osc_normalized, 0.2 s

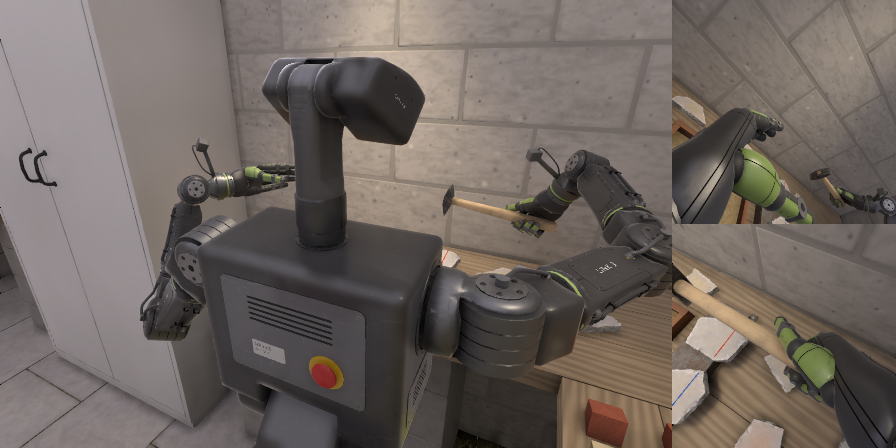R 595 -213 171, -41 42 -81, 91 20 -36, 0, tips 64 97 79, 22 46 80, 5 42 71, -11 40 67, -30 54 78. L 405 316 322, 35 -94 0, -93 -35 6, 96, tips 15 12 123, 21 -106 124, 4 -106 125, -13 -107 122, -28 -104 102. Base. Camera -377 -230 603, 81 42 -41, 45 -89 -2

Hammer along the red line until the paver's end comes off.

[0.010, -0.031, 0.050, 0.034, 0.148, 0.061, 1.00, 0.000, 0.000, 0.000, 0.000, -0.004, -0.007, 0.000, -0.005, -0.008, 0.001, -0.006, -0.007, 0.000, -0.006, -0.006, 0.000, 0.000, 0.000, 0.000, 0.000, 0.000, -1.00, 0.000, 0.000, 0.000, 0.000, 0.000, 0.000, 0.000, 0.000, 0.000, 0.000, 0.000, 0.000, 0.000, 0.000, 0.000, 0.000, 0.000, 0.000]
